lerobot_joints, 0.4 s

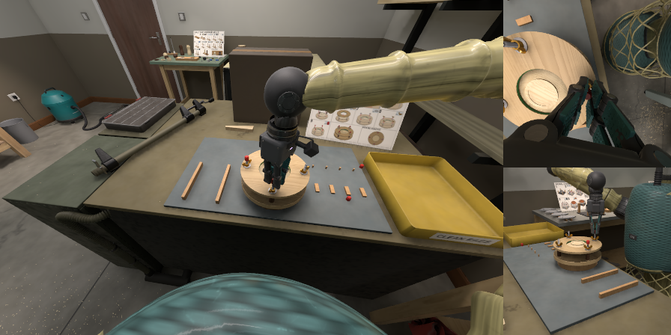R joints 125 35 81 131 -61 -80 34, 458 -11 172, 0 1 -100, -85 53 0, 9. Torso joints 464. Camera 132 10 517, 72 10 -69, 13 -99 0
{"j1.pos": 124.8, "j2.pos": 34.9, "j3.pos": 81.2, "j4.pos": 131.3, "j5.pos": -61.0, "j6.pos": -80.2, "j7.pos": 33.9, "grip.pos": 8, "t1.pos": 464.0}

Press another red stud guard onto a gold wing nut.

{"j1.pos": 124.6, "j2.pos": 34.8, "j3.pos": 80.8, "j4.pos": 131.7, "j5.pos": -61.5, "j6.pos": -79.7, "j7.pos": 34.2, "grip.pos": 6, "t1.pos": 464.0}
